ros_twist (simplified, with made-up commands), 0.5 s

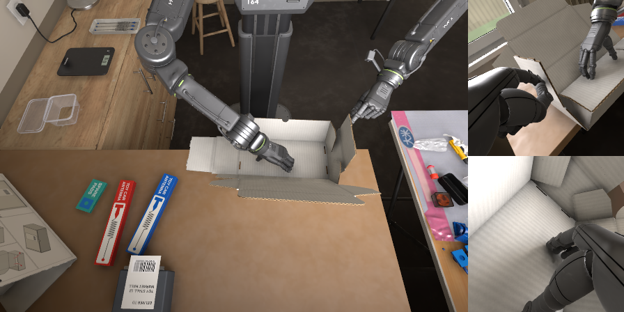R 508 9 844, 1 1 -100, 14 99 1, 81, tips 12 -11 103, 18 89 104, 3 90 105, -11 90 102, -23 87 86. L 405 242 945, 13 -37 -92, -89 37 -27, 0, tips 27 -66 80, 22 -95 101, 4 -34 54, -9 -32 49, -19 -32 46. Base. Camera 857 -87 1560, -45 -4 -89, -2 100 -3

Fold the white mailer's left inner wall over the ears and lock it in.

right_twist: {linear: {x: 0.000, y: 0.000, z: 0.000}, angular: {x: 0.00, y: 0.00, z: 0.00}}
right_gripper: {position: 0.073}
right_thumb: {thumb_x: 0.000, thumb_y: 0.000, thumb_z: 0.000}
right_index: {index_x: 0.000, index_y: 0.000, index_z: 0.000}
right_middle: {middle_x: 0.000, middle_y: 0.000, middle_z: 0.000}
right_ring: {ring_x: 0.000, ring_y: 0.000, ring_z: 0.000}
right_little: {little_x: 0.000, little_y: 0.000, little_z: 0.000}
left_twist: {linear: {x: -0.011, y: -0.082, z: -0.008}, angular: {x: -0.30, y: 0.02, z: 0.62}}
left_gripper: {position: 0.000}
left_thumb: {thumb_x: 0.000, thumb_y: 0.000, thumb_z: 0.000}
left_index: {index_x: 0.006, index_y: 0.005, index_z: 0.000}
left_middle: {middle_x: 0.000, middle_y: 0.000, middle_z: 0.000}
left_ring: {ring_x: 0.000, ring_y: 0.000, ring_z: 0.000}
left_little: {little_x: 0.000, little_y: 0.000, little_z: 0.000}
cmd_vel: {linear: {x: 0.000, y: 0.000}, angular: {z: 0.000}}
